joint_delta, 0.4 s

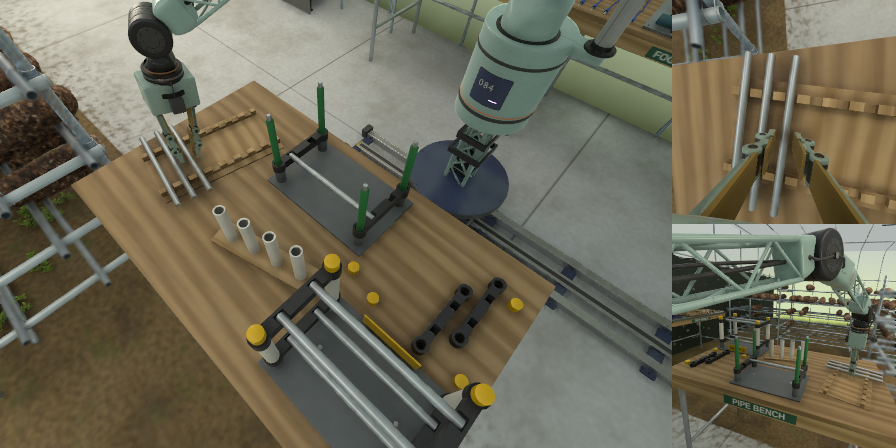R joints 27 71 45 3 56 -106, 1033 -490 43, 13 -3 -99, -97 20 -14, 34. Torso joints 150. Camera 1248 312 777, -39 -36 -85, -69 72 1

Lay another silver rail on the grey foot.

R500503503500493500500
